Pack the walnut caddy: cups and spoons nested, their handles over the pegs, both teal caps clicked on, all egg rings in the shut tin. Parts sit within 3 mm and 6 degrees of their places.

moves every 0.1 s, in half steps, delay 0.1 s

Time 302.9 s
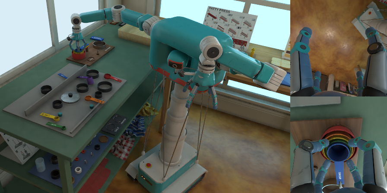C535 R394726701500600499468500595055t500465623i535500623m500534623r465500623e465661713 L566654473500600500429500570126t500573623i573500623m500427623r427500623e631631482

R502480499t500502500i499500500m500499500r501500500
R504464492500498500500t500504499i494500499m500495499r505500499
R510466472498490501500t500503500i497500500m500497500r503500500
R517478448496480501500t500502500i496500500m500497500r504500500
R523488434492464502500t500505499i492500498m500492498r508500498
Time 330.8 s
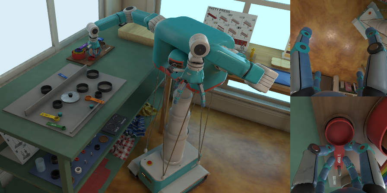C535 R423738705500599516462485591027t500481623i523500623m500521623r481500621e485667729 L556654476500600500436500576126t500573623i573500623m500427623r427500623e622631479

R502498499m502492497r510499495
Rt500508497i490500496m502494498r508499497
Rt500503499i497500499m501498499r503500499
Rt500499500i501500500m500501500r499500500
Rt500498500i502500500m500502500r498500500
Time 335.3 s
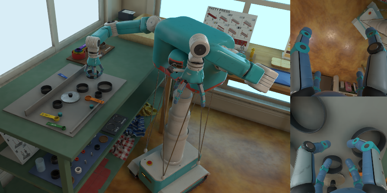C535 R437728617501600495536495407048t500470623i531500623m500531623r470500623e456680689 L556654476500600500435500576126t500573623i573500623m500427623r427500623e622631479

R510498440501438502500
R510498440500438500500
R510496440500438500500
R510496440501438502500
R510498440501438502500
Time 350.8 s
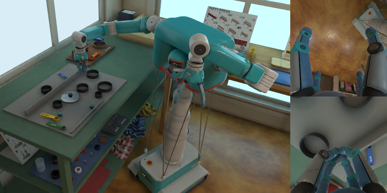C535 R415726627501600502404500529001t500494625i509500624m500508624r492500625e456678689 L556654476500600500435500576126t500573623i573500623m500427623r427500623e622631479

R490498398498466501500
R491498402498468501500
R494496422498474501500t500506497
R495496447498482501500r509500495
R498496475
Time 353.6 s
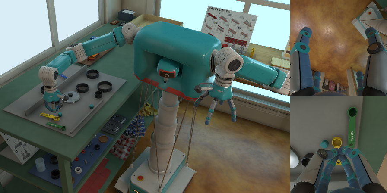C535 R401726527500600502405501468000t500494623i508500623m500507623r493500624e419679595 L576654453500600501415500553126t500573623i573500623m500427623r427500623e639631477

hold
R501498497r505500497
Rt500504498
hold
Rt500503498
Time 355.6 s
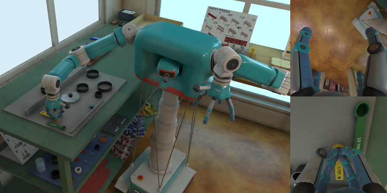C535 R402739527499600501405499469000t500493622i508500623m500507623r493500623e422685596 L576654453500600500415500553126t500573623i573500623m500427623r427500623e638631476

R508502499t500499500i497500500m500498500r499500501
R514502498
R515502495
R515502495t500501500r501500500
R517502494m500497499
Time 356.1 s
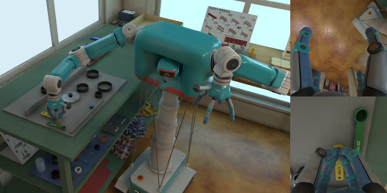C535 R404739526499600500405499469002t500492623i507500624m500507624r492500624e422685596 L576654453500600500415500553126t500573623i573500623m500427623r427500623e638631476

R516500497t500499500i499500499m500498499r500500499
R512490498t500502498i493500496m500493496r506500496
R504478501t500506496i487500493m500487493r512500493
R500478500t500509495i484500491m500484491r515500491
Rt500507496i486500492m500486492r513500493
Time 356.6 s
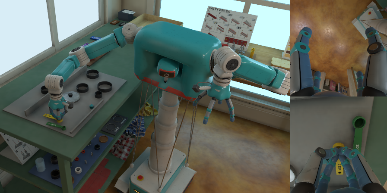C535 R406737525499600501405499469001t500492622i506500623m500507623r493500623e422685596 L575654453500600500415500553126t500573623i573500623m500427623r427500623e638631476

R503496501t500507496i485500491m500485491r514500492
Rt500507496
R501494502i486500491m500486491
R501482502t500500499i494500495m500495495r505500496
R497470503t500487501i511500499m500511499r489500500
R484464509497496497500t500480501i523500500m500523500r477500500
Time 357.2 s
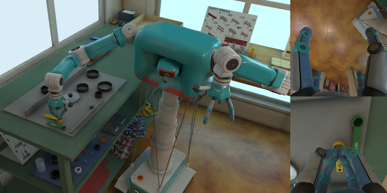C535 R406734525499600501405500469002t500492622i507500623m500507623r493500623e422684596 L575654453500600500415500553126t500573623i573500623m500427623r427500623e638631476

R469464516496492493500t500479502i523500501m500523501r477500501
R464476518498492492500t500486501
R471492514498494492500
R483498507
hold
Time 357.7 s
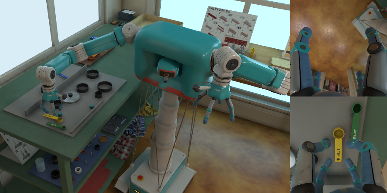C535 R399729528505600498407504463047t500469624i530500623m500530623r470500623e420680598 L575654453500600500415500553126t500573623i573500623m500427623r427500623e638631476

hold
hold
hold
R501514504500502500500
R501532504500504500500
R501540502500504500500
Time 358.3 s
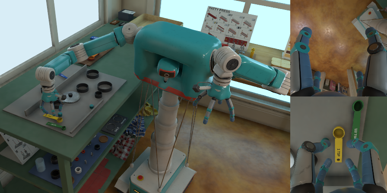C535 R399731529505600498407504464048t500469624i530500623m500531623r469500623e420681598 L575654453500600500415500553126t500573623i573500623m500427623r427500623e638631476

R501538502
R503532501
R503528501
R501516502
hold
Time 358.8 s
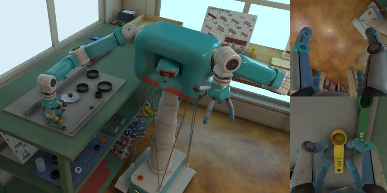C535 R399741529505600498406504466048t500469624i530500623m500531623r469500623e421686598 L575654453500600500415500553126t500573623i573500623m500427623r427500623e638631476

hold
Rt500505500i495500500m500496500r505500500
Rt500506500i494500500m500495500r506500500
Rt500506500m500495500
Rt500506500i494500500m500495500r506500500
Rt500506500i494500500m500495500r506500500
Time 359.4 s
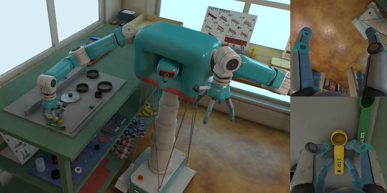C535 R399741529505600498406504465038t500475624i525500623m500526623r475500623e422686598 L575654453500600500415500553126t500573623i573500623m500427623r427500623e638631476

Rt500506500i494500500m500495500r506500500
Rt500506500i494500500m500495500r506500500
Rt500503499i496500499m500497499r504500499
Rt500506497i491500496m500492497r508500496
Rt500509495i486500493m500487494r513500493
R500494500t500510495i485500493m500486494r514500493
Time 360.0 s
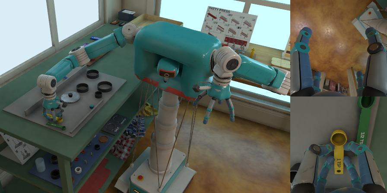C535 R399741529505600498406504465029t500480624i521500624m500523624r479500624e422686598 L575654453500600500415500553126t500573623i573500623m500427623r427500623e638631476

R501476502r512500494
R502454506r512500495
R503434522t500506497i490500495m500488495e481472527
R507426542500502500500t500502499i497501498
R508440556500512500500i500501500m499487494r512501495
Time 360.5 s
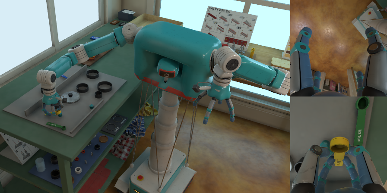C535 R399733530505600498406504465021t500488620i511500619m500521623r481500622e419682600 L575654453500600500415500553126t500573623i573500623m500427623r427500623e638631476

R511466566501522502500i501501501m499487494r512501495
R512486582503526501500t499500500i501501501m499487494r512501495
R515494598503528501500i500502500m498487494r512502494
R515496606501528502500i499502499m498487494r512502494
R515498606500528500500i499502500m498487495r512502495
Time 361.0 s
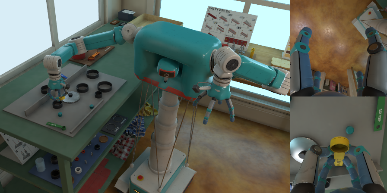C535 R402724550503600498401503484021t500487620i512500620m500521622r481500622e416680622 L575654453500600501415500553126t500573623i573500623m500427623r427500623e638631476

R515498606502528499500i500503500m497487494r512502495
R515498605503526501500i500503500m497487494r512503494
R515498606503526501500i500503500m497487494r513503494e522438602
R515498605502526499500t499500500i500503500m497487494r513503494e528424592
R514498588502522499500t499500500i500503500m496486493r513503494e525412572
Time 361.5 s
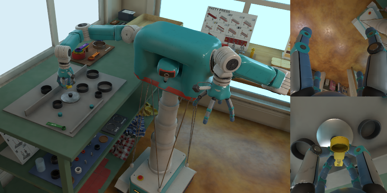C535 R406725580501600498401501510021t500487620i513500620m500521622r481500622e419669652 L575654453500600500415500553126t500573623i573500623m500427623r427500623e638631476

R512498570503518501500t499500500i500503500m496486493r513503494e525416551
R511498560502516499500t499500500i501504500m496486493r513503494e526442540 Le500500500
R510498562502516499500t499500500i501504500m496486494r513504494e534488552
R513502573502518499500t499500500i501504500m496486494r513504494e544536566 Le497508499
R510496583503520501500t499500500i501504500m496486494r513504494
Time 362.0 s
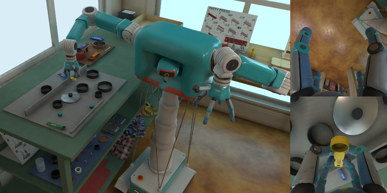C535 R409725600501600499404501528022t500486621i513500621m500521622r481500622e427653668 L576655453500600501415500553126t500573623i573500623m500427623r427500623e638632476

R512498595503524501500t499500500i500504500m496486494r513504494
R514498601503526501500t499500500i500504500m496486494r513504494
R513496605503526501500t499500500i493500497m497487494r513505494e585542569
R513498607503526501500t499500500m497487494r513505494e590550559
R513498605503528501500t500504498m500488495r512500495e593560548
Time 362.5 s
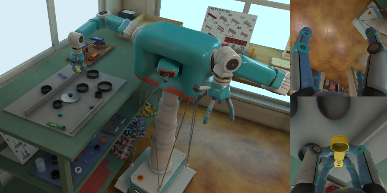C535 R412724625500600500413500549022t500486621i513500620m500521622r481500622e447665689 L575654453500600500415500553126t500573623i573500623m500427623r427500623e638631476

R515498605504528501500e591544540
R515500605504526501500i498500499m500488496e584518534
R515498605504526499500t500501500e581526524
R515498605502528499500e577526517
R512500603502528499500
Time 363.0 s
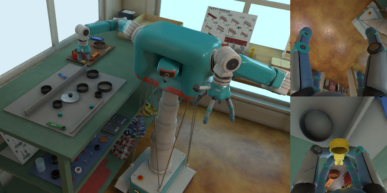C535 R416724655500600503428498569020t500488620i509500619m500521622r481500622e471676699 L576654453500600500415500553126t500573623i573500623m500427623r427500623e638631476

R512498603504526501500e563506511
R515498605503526501500t500501499e558522502
R515498600502528499500m500487495e549516501
R512498595502530499500
R511500587504528499500
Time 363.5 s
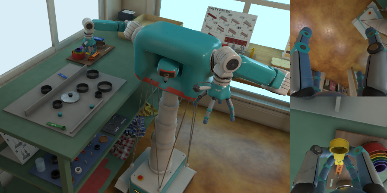C535 R420724683500600504449497586020t500488620i509500619m500521622r481500622e488680702 L576654453500600500415500553126t500573623i573500623m500427623r427500623e638632476

R510502577504522499500
R506506559503512501500i499501499r512501495
R505514541i499501499r512501495e507514496
R503510522i499501499r512501495e503516495
R502502506500500500500i499501499m500487494r512501495
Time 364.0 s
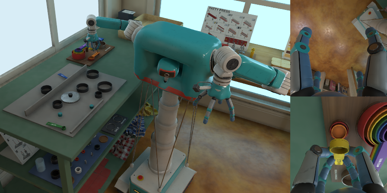C535 R422726702501600506464495593020t500488620i509500619m500521622r481500622e493680702 L576654453500600500415500553126t500573623i573500623m500427623r427500623e638631476

Ri498501499r512501495
R500498500i499501499r512501495
R500496500i499501500r512501495
R497482499i499501500r512501495
R496466495i499501500r512501495
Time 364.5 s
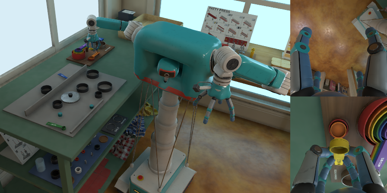C535 R422727703502600506464495593020t500488620i509500618m500521622r481500622e493680702 L576654453500600500415500553126t500573623i573500623m500427623r427500623e638631476

R481466473502500499500i498501499r512501494
R462476447505500496500i498501499r512501494
R448486429509500495500i499501499r512501494
R445494421509500495500t500500501i499501499r512501495
R444498417509500495500i499501499r512501495
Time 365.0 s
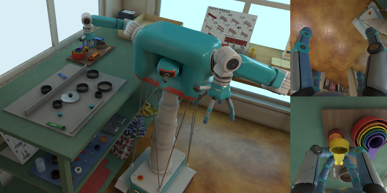C535 R415720693503599509464492593020t500488620i509500619m500521622r481500622e483678702 L576654453500600500415500553126t500573623i573500623m500427623r427500623e638631476

R442498418509500495500i499501499r512501495
R441498420509498495500t500502498m500488495e407480471
R443498420509498495500t500502498e408464469
R445502419510500493500e407456460
R445510421510500493500e406456448
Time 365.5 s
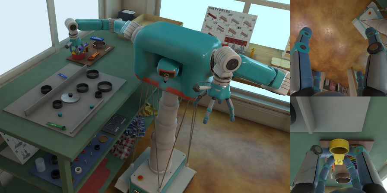C535 R399720670508598519462486592019t500488620i509500618m500521622r481500622e458674694 L575654453500600500415500553126t500573623i573500623m500427623r427500623e638632476

R451530432507500496500e425478449
R462548447t500500501e445504455
R478550469
R492542488i498500500
R499538498t500501499
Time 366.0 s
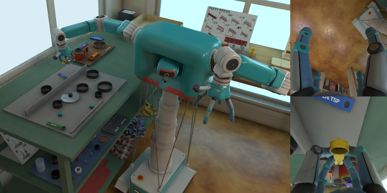C535 R387730654512596524462482591020t500488620i509500618m500521622r481500622e440670682 L575654453500600500415500553126t500573623i573500623m500427623r427500623e638631476

R500534500
R500528500
R501522502
R503516501i499500499
R502510499
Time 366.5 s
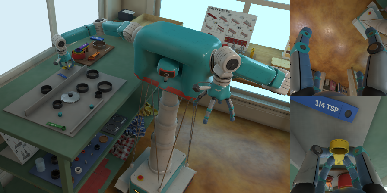C535 R387739654512596524462482591019t500488620i509500619m500521622r481500622e440675681 L575654453500600500415500553126t500573623i573500623m500427623r427500623e638631476

hold
Rt500499500
R501498502
R501498502502500499500
Rt500502499
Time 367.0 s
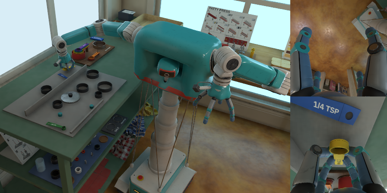C535 R387740654512596524462482591020t500487620i509500618m500521622r481500622e440675681 L576654453500600500415500553126t500573623i573500623m500427623r427500623e638631476

hold
hold
Rt500497501i504500501m500493497r507500497
Rt500488503i513500504m500502500r497500500
Rt500482504i520500505m500508501r490500501
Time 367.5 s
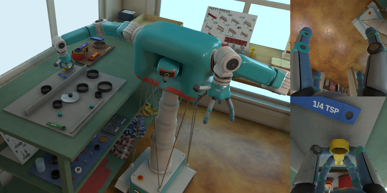C535 R387740654512596525462482591021t500487620i510500619m500522622r480500622e440675680 L575654453500600500415500553126t500573623i573500623m500427623r427500623e638631476

Rt500484503i519500504m500509501r489500501
Rm500509501r489500501
Ri506500500m500505500r495500500
Rt500497500i504500500m500502500
Rr501500500
Rm500499500
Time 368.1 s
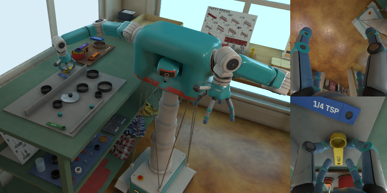C535 R387740654512596525462482591049t500469623i530500623m500531623r469500623e440675680 L576654453500600500415500553126t500573623i573500623m500427623r427500623e638631476

Ri503500501
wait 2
R501498502494500502500
R501496504489500506500
R503496503487500506500
R501494504487500506500t500501500
R501494504487500506500i499500500
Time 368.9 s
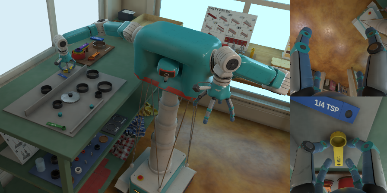C535 R387740654509598518462486592049t500468623i532500624m500531623r469500623e443676683 L576654453500600500415500553126t500573623i573500623m500427623r427500623e638631476

R501494504487500506500
R503494503487500506500
R503494503487500506500
R501494504487500506500
R501494504487500506500
